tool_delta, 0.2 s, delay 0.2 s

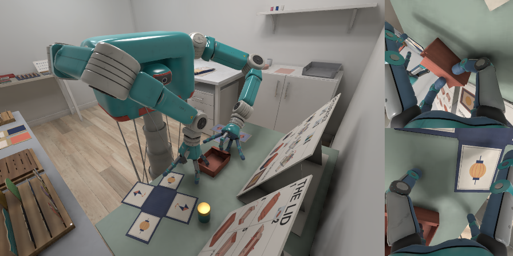R -43 490 495, -16 98 -9, -49 0 87, 113, tips 0 -64 123, 96 0 109, 0 63 123, -89 0 114. L 99 475 581, -51 57 -64, 36 82 44, 19, tips 0 16 111, 96 0 109, 0 -16 111, -92 0 112. Base. Camera 508, -3 52 85, 100 5 0

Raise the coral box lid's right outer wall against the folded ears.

R500501508499507500501t500500500i501500499m500500500r502500501 L500499502499501501501t500500501i500500500m500500501r496500496 B500500500
